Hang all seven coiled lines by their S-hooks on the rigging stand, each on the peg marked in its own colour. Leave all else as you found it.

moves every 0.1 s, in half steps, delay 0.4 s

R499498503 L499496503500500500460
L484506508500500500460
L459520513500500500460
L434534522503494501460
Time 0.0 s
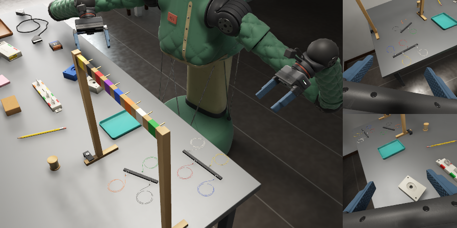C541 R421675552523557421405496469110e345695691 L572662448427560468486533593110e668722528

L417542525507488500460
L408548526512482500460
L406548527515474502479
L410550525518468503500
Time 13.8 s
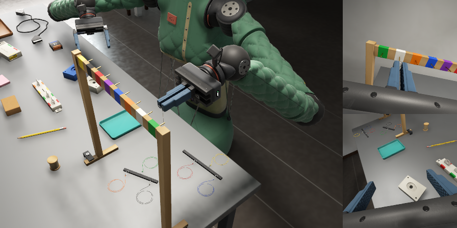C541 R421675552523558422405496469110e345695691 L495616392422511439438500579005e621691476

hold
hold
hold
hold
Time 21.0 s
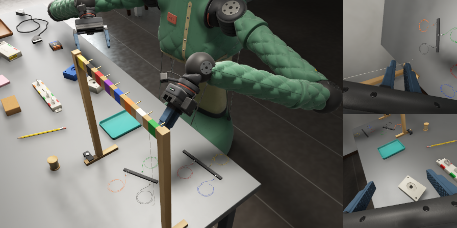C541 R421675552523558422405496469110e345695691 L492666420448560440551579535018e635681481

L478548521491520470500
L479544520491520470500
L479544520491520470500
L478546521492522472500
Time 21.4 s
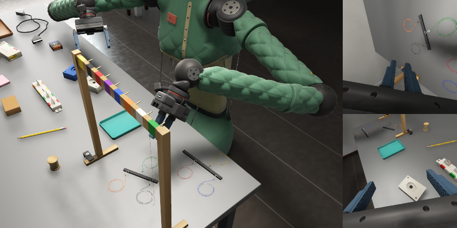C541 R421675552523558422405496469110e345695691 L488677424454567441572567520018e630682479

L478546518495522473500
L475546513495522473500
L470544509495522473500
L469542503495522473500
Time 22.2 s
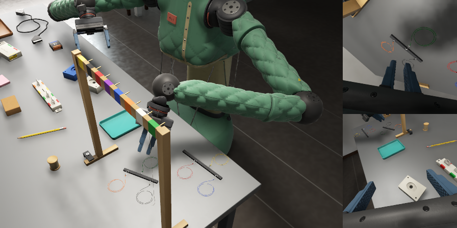C541 R421675552523558422405496469110e345695691 L477698430467578447594531488018e618687474

L463522478497522476500
L467518480497518480500
L472514482499514487500
L484508489500508493500
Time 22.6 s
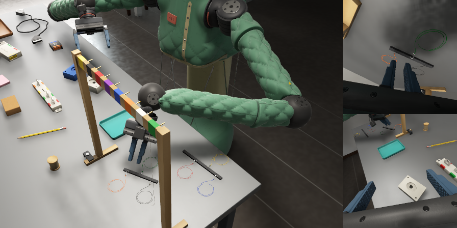C541 R421675552523558422405496469110e345695691 L469707427473582450595512470018e608689471

hold
hold
hold
hold
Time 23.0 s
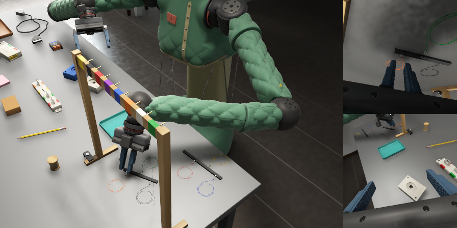C541 R421675552523558422405496469110e345695691 L463711422478585452591500459018e598689468

hold
hold
L502498499
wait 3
L502508499500500500497
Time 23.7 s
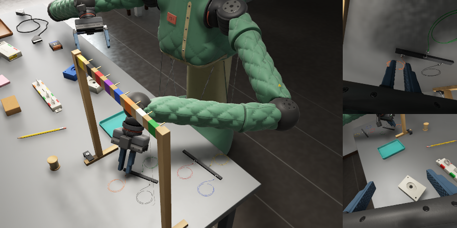C541 R421675552523558422405496469110e345695691 L462711422478585452591500458018e597689468

L502520496
L501522497
L500516500500500500497
hold
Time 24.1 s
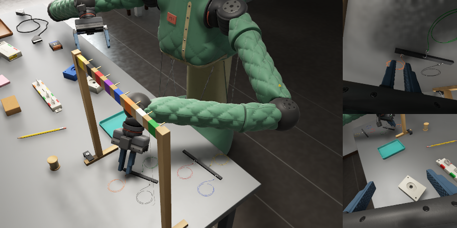C541 R421675552523558422405496469110e345695691 L462711422478585452591500458018e597689468

L501500502
hold
hold
L499496503
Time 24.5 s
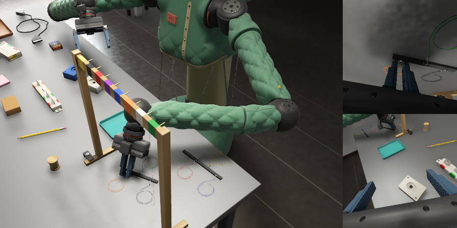C541 R421675552523558422405496469110e345695691 L463716421478585452591500458012e597690469

L497496502500500500503
hold
L501498502
L501498502500500500497
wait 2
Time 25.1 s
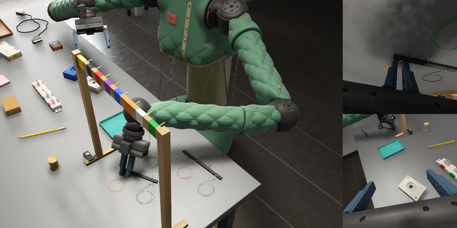C541 R421675552523558422405496469110e345695691 L462716421478585452591500458015e597690469

hold
hold
hold
L501498502500500500497
hold
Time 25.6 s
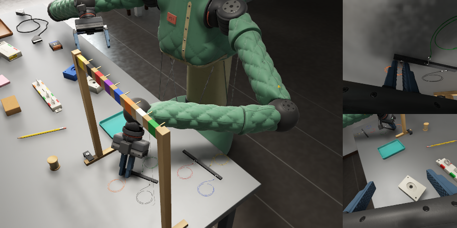C541 R421675552523558422405496469110e345695691 L462716421478585452591500458012e597690469

L501498502500500500497
hold
hold
hold
L504486502499496503500
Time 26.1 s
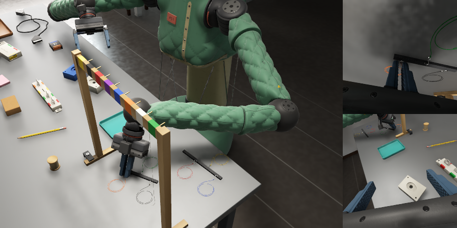C541 R421675552523558422405496469110e345695691 L462716421478585452591500458005e597690469

L507462503500490507507
L520444506501482513500
L540446515503476517500
L556452522504472521500
L559454523503470524500
L552448520505468523500
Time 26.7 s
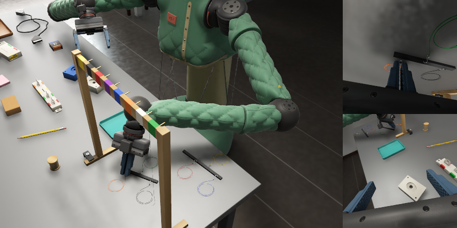C541 R421675552523558422405496469110e345695691 L463713421478585451592502461005e597690469

L540440515505468523500
L525432510505470523500
L516428507505472523500
L509426504506472525500
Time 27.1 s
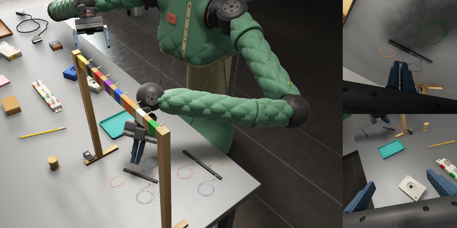C541 R421675552523557421405496469110e345695691 L473703425475582449597517480005e608687471

L506424501504470526500
L506424501504470526500
L504426502506472525500
L504424502506472525500
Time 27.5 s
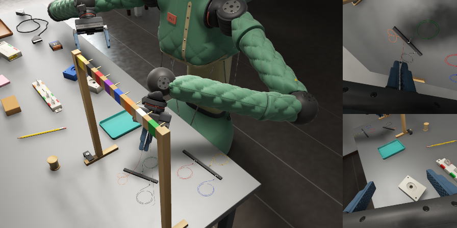C541 R421675552523558422405496469110e345695691 L479689427473580446594534503005e613685472

L504424502504472526500
L503426505505472527500
L503428505507472526500
L502428503507474526500
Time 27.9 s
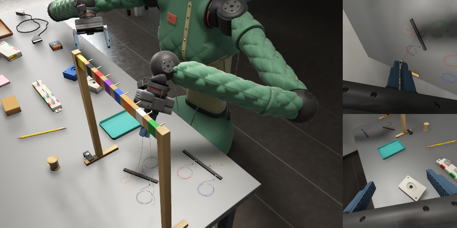C541 R421675552523558422405496469110e345695691 L480674427470576443583550524005e611683471

L504426502507474526500
L506426501507474526500
L504428500507474526500
L505426497506474529500
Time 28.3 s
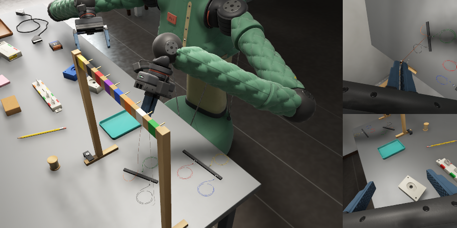C541 R421675552523558422405496469110e345695691 L481659428468573440565563542005e608680470

L507428496506474529500
L507430493508476528500
L508432490508476528500
L513432483508476528500
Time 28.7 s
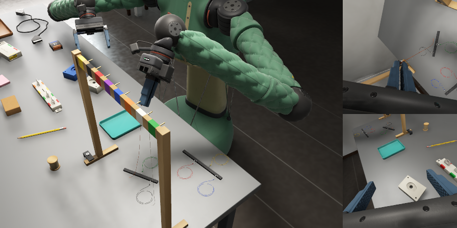C541 R421675552523558422405496469110e345695691 L482644427466570437542571556005e603678468

L515438474508476528500
L520448464509476530500
L524462455509476530500
L529480447509478530500
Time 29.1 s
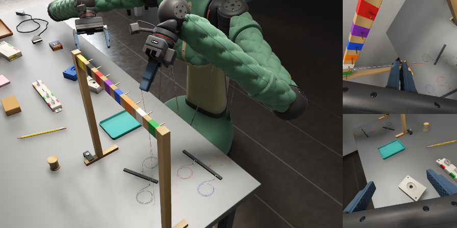C541 R421675552523558422405496469110e345695691 L483630425463566435515574566005e599675467

L530492442507478531500
L527498441506478529500
L519502439508478528500
L503502447508482525500
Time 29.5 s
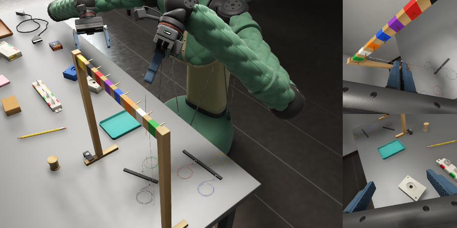C541 R421675552523558422405496469110e345695691 L487619418461563433488569571005e597673466

L486502457505486520500
L480500475504490514500
hold
L498496501
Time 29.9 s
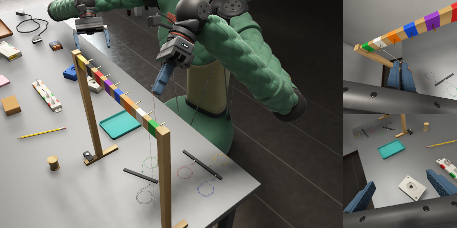C541 R421675552523558422405496469110e345695691 L492619404459558430462559571005e599677467

L502494503
hold
hold
hold
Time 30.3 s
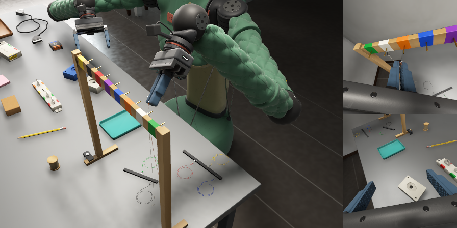C541 R421675552523558422405496469110e345695691 L490620398458557429451552570005e595679466

L499496506
L499496506
hold
hold
